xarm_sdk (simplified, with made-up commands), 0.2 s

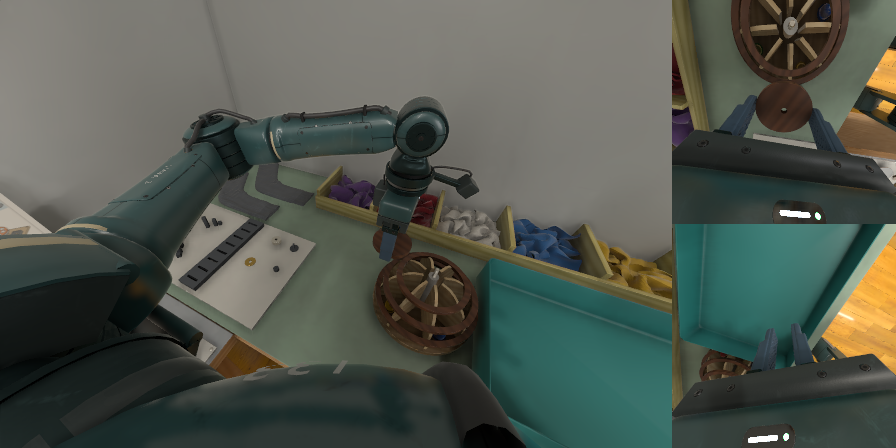R 349 -343 1032, 0 0 -100, -81 -59 -1, 21. L 416 67 1011, 0 0 -100, -100 2 0, 73. Base. Head 26 43. Camera 104 36 1325, 66 32 -68, 44 -90 0
right.set_servo_cartesian([349.2, -343.2, 1031.5, -179.7, -0.1, -53.7])
right.set_gripper_position(165)
left.set_servo_cartesian([416.4, 67.2, 1010.6, 179.7, -0.1, -91.3])
left.set_gripper_position(565)
base.move(0.0, 0.0, 0.0)
head.move(25.9, 42.9)

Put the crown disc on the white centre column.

right.set_servo_cartesian([348.9, -343.2, 1031.7, -179.7, 0.0, -53.7])
left.set_servo_cartesian([422.8, 8.2, 1015.6, 180.0, -0.4, -91.4])
left.set_gripper_position(520)
head.move(25.8, 42.8)
